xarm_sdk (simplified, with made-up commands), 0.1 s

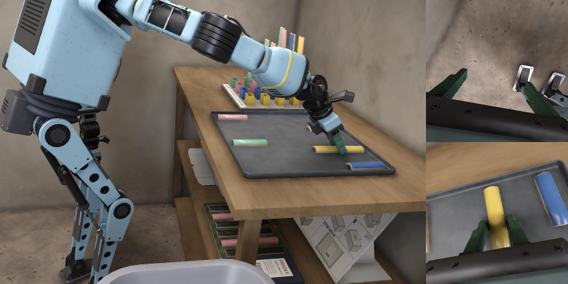R 493 -708 841, 50 -27 -82, -46 -89 1, 41. L 143 322 378, 1 0 -100, 1 -100 0, 110. Base. Camera -475 -1332 1287, 58 72 -39, 80 -60 7
right.set_servo_cartesian([492.8, -708.1, 840.7, 179.4, -34.7, -26.7])
right.set_gripper_position(315)
left.set_servo_cartesian([142.6, 321.6, 378.1, 179.9, -0.3, 0.4])
left.set_gripper_position(850)
base.move(0.0, 0.0, 0.0)

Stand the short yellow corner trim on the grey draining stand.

right.set_servo_cartesian([492.9, -707.9, 838.9, 179.4, -34.7, -26.7])
right.set_gripper_position(6)
left.set_servo_cartesian([142.7, 321.6, 378.2, 179.9, -0.3, 0.4])
base.move(0.2, 0.1, 0.0)
